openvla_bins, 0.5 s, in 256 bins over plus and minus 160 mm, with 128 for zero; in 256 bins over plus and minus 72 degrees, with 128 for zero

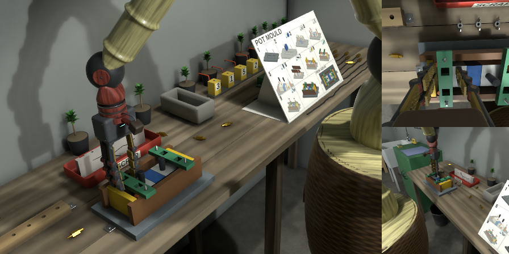R -163 120 1035, 7 87 49, 65 -41 64, 46. Camera 693, -7 -87 -49

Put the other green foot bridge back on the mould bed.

126 111 120 128 128 128 50
